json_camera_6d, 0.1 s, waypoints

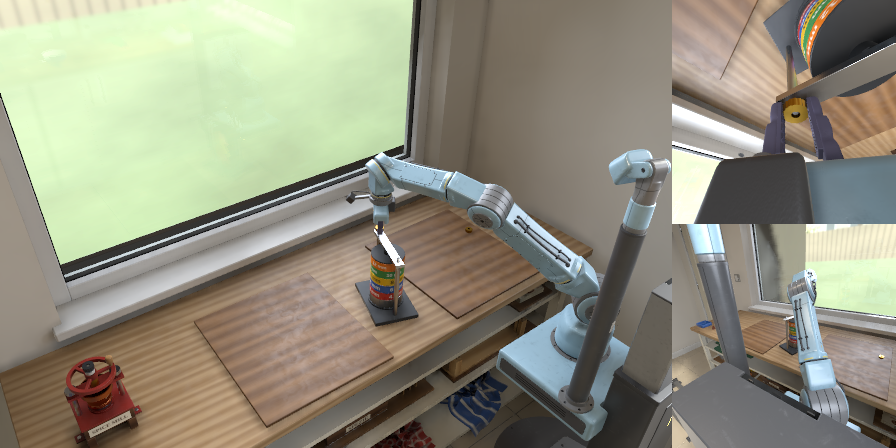R 135 4 1784, 1 83 56, -4 56 -83, 23. Base. Camera 1241, -1 -83 -56
{"arm": {"position": [0.135, 0.004, 1.784], "rotation": [0.999, 0.015, -0.039, -0.040, 0.559, -0.828], "gripper": 0.023}, "base": [0.000, 0.000, 0.000]}

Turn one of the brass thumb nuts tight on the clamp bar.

{"arm": {"position": [0.137, 0.005, 1.784], "rotation": [0.952, 0.161, -0.260, -0.306, 0.529, -0.792], "gripper": 0.000}, "base": [0.000, 0.000, 0.000]}
